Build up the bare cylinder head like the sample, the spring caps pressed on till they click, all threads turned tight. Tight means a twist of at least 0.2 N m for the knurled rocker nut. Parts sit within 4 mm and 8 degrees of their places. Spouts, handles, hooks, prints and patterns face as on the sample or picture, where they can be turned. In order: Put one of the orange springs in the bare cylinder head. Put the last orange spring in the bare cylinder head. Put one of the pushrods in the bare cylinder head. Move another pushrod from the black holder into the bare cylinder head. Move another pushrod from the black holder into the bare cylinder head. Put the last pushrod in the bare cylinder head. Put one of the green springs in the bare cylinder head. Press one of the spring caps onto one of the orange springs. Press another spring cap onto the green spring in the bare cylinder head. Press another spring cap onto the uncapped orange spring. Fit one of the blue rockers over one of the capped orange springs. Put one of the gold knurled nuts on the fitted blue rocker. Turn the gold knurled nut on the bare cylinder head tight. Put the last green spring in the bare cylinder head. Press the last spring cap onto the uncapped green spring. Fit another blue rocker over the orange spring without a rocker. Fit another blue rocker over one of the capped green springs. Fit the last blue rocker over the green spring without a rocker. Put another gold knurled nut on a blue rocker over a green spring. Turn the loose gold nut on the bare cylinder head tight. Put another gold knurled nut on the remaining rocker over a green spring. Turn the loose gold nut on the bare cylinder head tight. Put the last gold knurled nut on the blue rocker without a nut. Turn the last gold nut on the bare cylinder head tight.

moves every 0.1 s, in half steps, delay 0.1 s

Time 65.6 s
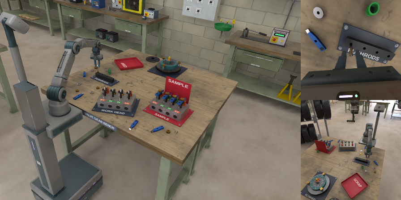C533 R387745753500600500599500484024e359669672

hold
hold
hold
R500494500
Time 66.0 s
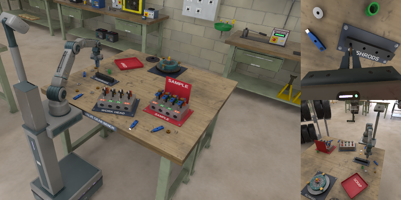C533 R388745753500600500599500484007e360669672

R500478500
R500458500
R500442498
R501438494
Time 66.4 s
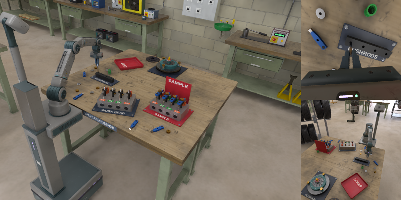C533 R388737753500600500599500484007e359667671

R507444482
R516450464
R525450438
R530452419
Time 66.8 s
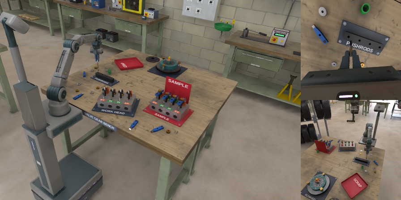C533 R390727747500600500599500484007e360663667

R534454408
R536460408
R536464408
R535466406
